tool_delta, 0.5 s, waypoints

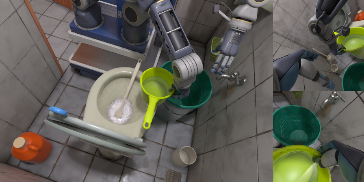R 216 633 348, -42 89 18, 88 45 -16, 0, tips 13 33 103, 18 44 105, 4 44 105, -10 37 101. L 333 464 392, 0 100 0, 30 0 95, 81, tips 13 10 103, 18 -89 104, 3 -89 105, -11 -90 102. Camera 1165, 9 88 47, 100 -10 0

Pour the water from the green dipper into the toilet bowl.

R501496489495499500500t504525487i498482490m500489493r501498499 L500500500500500500500
